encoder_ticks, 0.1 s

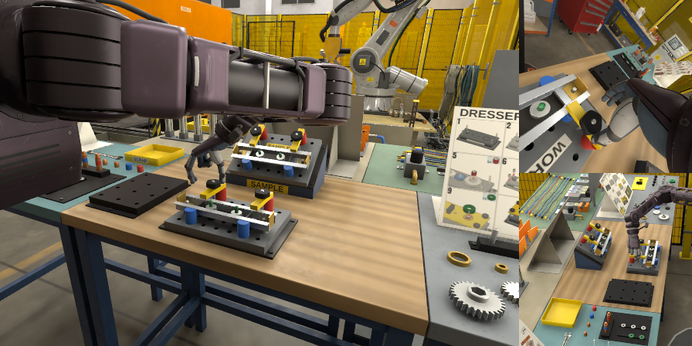R joints 82 37 -96 93 114 -57 -59, 456 -37 86, -1 0 -100, -24 97 0, 55, tips 6 2 104, 20 70 105, 5 70 105, -9 34 55, -18 32 50. Torso joints 698. Base. Camera -150 -433 366, 87 36 -34, 40 -92 2
2976,2471,955,3110,3350,1401,1377,55,6,2,104,20,70,105,5,70,105,-9,34,55,-18,32,50,698,0,0,2048

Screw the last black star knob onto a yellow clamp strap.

2984,2492,937,3156,3340,1422,1398,57,12,1,104,20,71,105,5,71,105,-9,33,55,-18,32,50,699,0,0,2048
